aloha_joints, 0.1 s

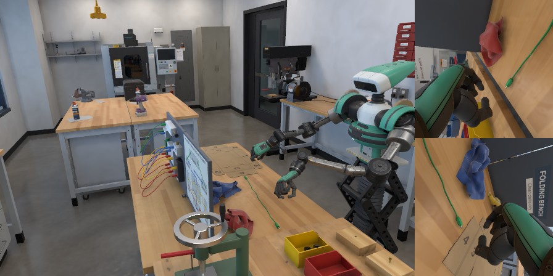R joints 46 33 -47 89 12 -74 11, 610 -238 129, 16 -52 -84, 95 30 0, 7, tips 17 32 107, 18 63 108, 6 43 74, -10 40 66, -22 39 60. L joints 51 29 -55 81 5 -80 25, 618 249 124, 6 60 -80, -100 7 -3, 7, tips 17 -32 106, 18 -63 108, 6 -44 74, -10 -40 66, -21 -40 59. Torso joints 382. Base. Camera 1169 1431 854, -14 -94 -31, -99 16 -4
[0.898, 0.505, -0.954, 1.413, 0.088, -1.405, 0.428, 0.07, 0.017, -0.032, 0.106, 0.018, -0.063, 0.108, 0.006, -0.044, 0.074, -0.010, -0.040, 0.066, -0.021, -0.040, 0.059, 0.800, 0.572, -0.821, 1.547, 0.214, -1.284, 0.189, 0.07, 0.017, 0.032, 0.107, 0.018, 0.063, 0.108, 0.006, 0.043, 0.074, -0.010, 0.040, 0.066, -0.022, 0.039, 0.060, 0.382, 0.000, 0.000, 0.000]

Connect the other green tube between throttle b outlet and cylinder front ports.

[0.925, 0.430, -0.993, 1.192, 0.054, -1.263, 0.483, 0.07, 0.017, -0.032, 0.106, 0.018, -0.063, 0.107, 0.006, -0.044, 0.074, -0.010, -0.041, 0.066, -0.021, -0.040, 0.059, 0.841, 0.413, -0.873, 1.281, 0.016, -1.268, 0.358, 0.07, 0.017, 0.032, 0.107, 0.018, 0.063, 0.108, 0.006, 0.043, 0.074, -0.010, 0.040, 0.066, -0.021, 0.039, 0.060, 0.382, 0.000, 0.000, 0.000]
